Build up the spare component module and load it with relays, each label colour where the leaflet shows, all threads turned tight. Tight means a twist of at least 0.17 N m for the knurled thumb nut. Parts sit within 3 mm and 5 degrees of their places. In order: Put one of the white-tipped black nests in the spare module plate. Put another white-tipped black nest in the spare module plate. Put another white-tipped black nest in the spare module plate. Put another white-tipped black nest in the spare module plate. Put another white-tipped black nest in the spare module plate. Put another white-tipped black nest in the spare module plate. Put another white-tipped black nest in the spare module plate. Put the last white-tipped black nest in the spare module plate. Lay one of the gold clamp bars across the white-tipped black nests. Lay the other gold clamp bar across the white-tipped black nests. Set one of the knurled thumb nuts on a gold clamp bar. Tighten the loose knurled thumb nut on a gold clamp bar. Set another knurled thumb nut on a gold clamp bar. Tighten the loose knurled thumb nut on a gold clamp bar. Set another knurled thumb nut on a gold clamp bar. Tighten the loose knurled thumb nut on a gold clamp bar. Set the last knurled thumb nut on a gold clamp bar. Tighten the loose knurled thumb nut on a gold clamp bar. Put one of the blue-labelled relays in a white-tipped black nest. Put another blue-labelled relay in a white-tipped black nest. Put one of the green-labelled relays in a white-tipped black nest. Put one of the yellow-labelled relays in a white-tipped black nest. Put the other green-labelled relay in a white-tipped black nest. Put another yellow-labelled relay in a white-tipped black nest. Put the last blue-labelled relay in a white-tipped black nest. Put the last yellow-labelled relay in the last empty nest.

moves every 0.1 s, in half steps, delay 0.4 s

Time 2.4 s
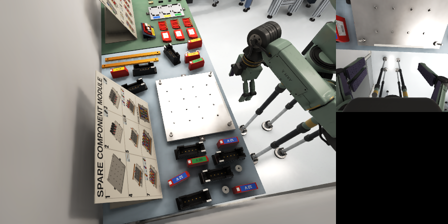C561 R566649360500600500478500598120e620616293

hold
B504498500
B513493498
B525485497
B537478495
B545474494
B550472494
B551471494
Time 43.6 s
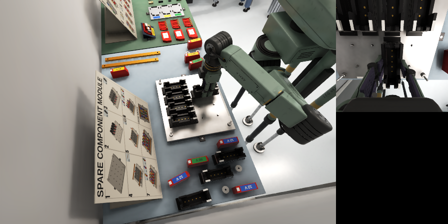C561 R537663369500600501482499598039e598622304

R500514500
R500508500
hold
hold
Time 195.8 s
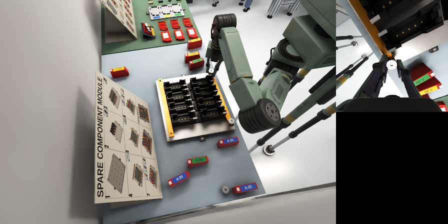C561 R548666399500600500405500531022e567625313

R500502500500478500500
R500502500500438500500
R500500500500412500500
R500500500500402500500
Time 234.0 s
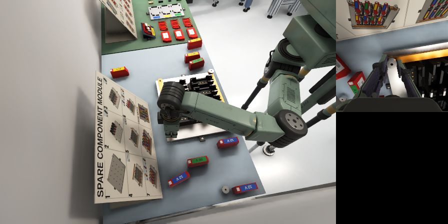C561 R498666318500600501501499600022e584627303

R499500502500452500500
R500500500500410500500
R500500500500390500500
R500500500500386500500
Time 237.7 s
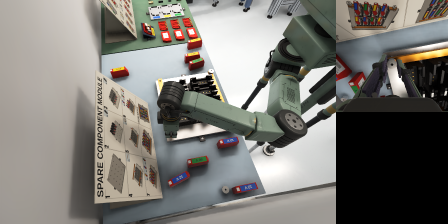C561 R498666318500600500502500600025e584627303

R500500500502410501500
R499500502502392501500
R500500500500388500500
R500500500500388500500
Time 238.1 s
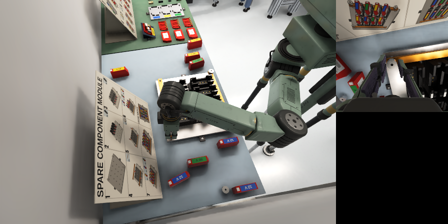C561 R498666318499600500495500600030e584627303

R500500500502388501500
R501500498502386501500
R501500498502388501500
R500500500502386499500e506472508
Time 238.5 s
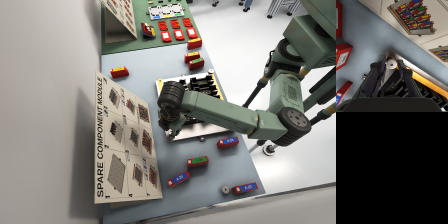C561 R497666318499600500424499565030e585624303

R500500500501396498490
R500498500500436500500
hold
hold
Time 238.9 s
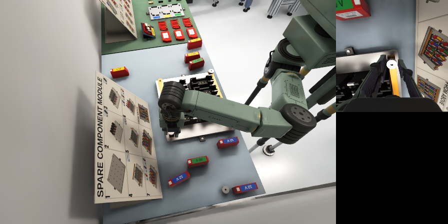C561 R498666318499600501401499484030e586621304

R500500500500500500500
R500500500500500500496
R500500500500508500500
R500500500500548500500
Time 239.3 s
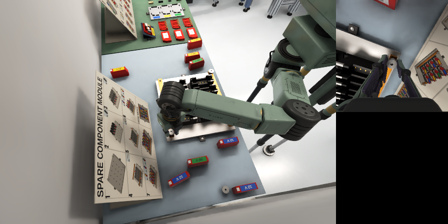C561 R497666318499600500415499447023e587617305

R500500500500590500500
R500500500498610499500
R500500500498610501500
R500500500499612502500
R500500500500612500500
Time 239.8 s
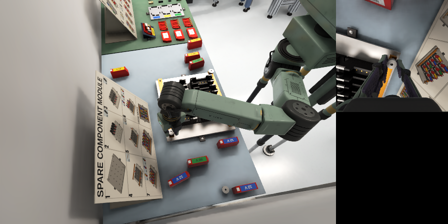C561 R497666318499600501408499461022e586618305

R500500500500612500500
R500500500500612500500
R500500500499612502500
R498500499499604502500
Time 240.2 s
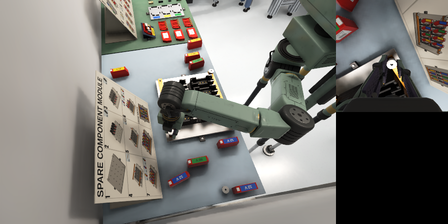C561 R497666318499600500410499543022e585622304

R498500499500566500500
R498500499500520500510
R498500499499504502507
hold
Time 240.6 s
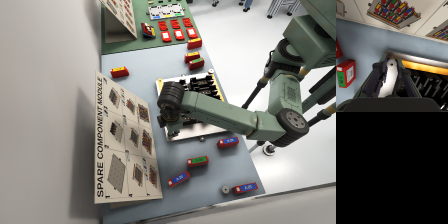C561 R498666318500600501472499596022e584626303

hold
R500500500500492500500
R500500500500452500500
R500500500500410500500
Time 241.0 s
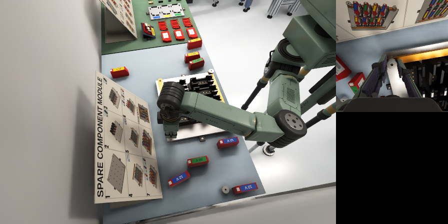C561 R497666318499600501502499600028e584628303

R500500500501392498500
R500502500502388499500
R500500500502388501500
R502500501500388500500
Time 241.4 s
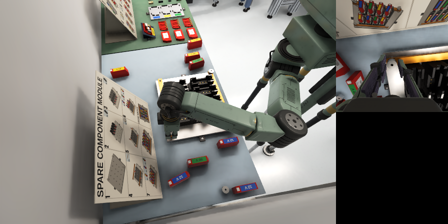C561 R497666318499600501486499599030e584627303

R502500501500388500500
R500500500502388501500
R500500500502388501500
R499500498500394500500
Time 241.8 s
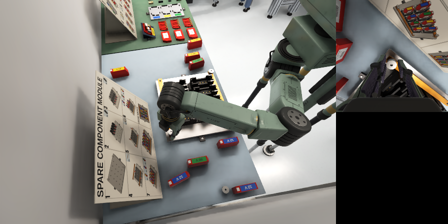C561 R497666318499600501417499556030e585624303

R500498500500434500500
R500500500500476500500
hold
hold
